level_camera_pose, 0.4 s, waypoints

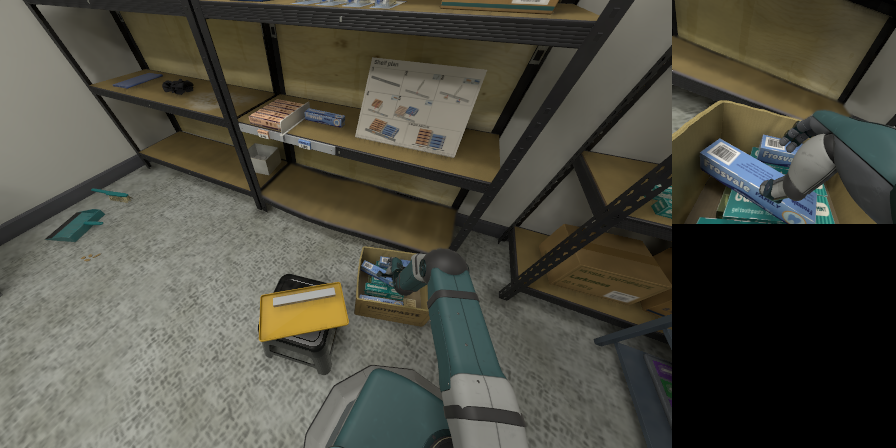R 244 953 551, -28 91 31, 49 -14 86, 58, tips 15 11 124, 21 84 125, 4 83 126. Base. Head 35 49. Camera 1129, 0 75 66, 100 0 0
R561738388472591531549486586058t500500500i500500500m500500500 B500500500 E500500

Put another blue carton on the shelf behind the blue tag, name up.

R558737390470590532550486586057
